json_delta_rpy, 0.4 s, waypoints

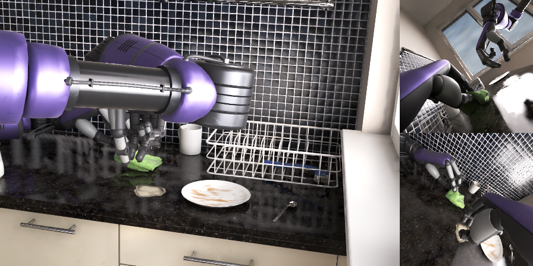R 626 205 112, 0 0 -100, 84 54 0, 24, tips 26 56 217, 41 107 219, 11 107 219, -17 70 116, -38 69 104. L 711 435 80, 54 -62 -56, -36 43 -83, 0, tips 24 -67 217, 43 -90 220, 10 -93 220, -18 -75 98, -39 -73 89. Camera -12 -1170 614, 52 81 -27, 85 -53 4

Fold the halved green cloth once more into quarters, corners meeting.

{"right": {"position": {"x": 0.3, "y": -0.1, "z": -0.2}, "rotation": {"roll": 0.0, "pitch": -0.1, "yaw": 0.0}, "thumb": {"thumb_x": 0.2, "thumb_y": 0.0, "thumb_z": 0.0}, "index": {"index_x": 0.0, "index_y": 0.6, "index_z": 0.0}, "middle": {"middle_x": 0.1, "middle_y": -0.3, "middle_z": 0.1}, "ring": {"ring_x": -0.1, "ring_y": -0.3, "ring_z": 0.3}, "little": {"little_x": 0.8, "little_y": -0.8, "little_z": -0.2}}, "left": {"position": {"x": -7.2, "y": 7.2, "z": -5.8}, "rotation": {"roll": 0.3, "pitch": 0.9, "yaw": -0.6}, "thumb": {"thumb_x": 4.7, "thumb_y": -22.8, "thumb_z": -7.9}, "index": {"index_x": -4.2, "index_y": 13.1, "index_z": -5.0}, "middle": {"middle_x": -0.5, "middle_y": 11.5, "middle_z": -6.2}, "ring": {"ring_x": -0.3, "ring_y": -0.4, "ring_z": -0.5}, "little": {"little_x": 1.4, "little_y": 0.1, "little_z": 0.6}}}
